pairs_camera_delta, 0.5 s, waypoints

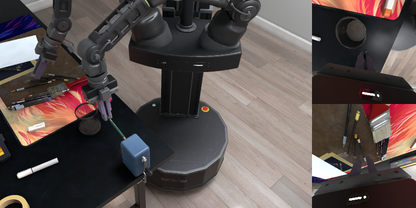R -500 -127 1271, -53 72 44, 38 67 -64, 22. L -176 41 1082, 8 77 64, 81 -42 40, 7. Camera 1644, 0 -69 -72

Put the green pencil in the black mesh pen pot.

R: position x=+0 y=+0 z=+0 | L: position x=-26 y=-80 z=-41 rotation rx=+26.9 ry=-11.3 rz=+14.8 grip=-7
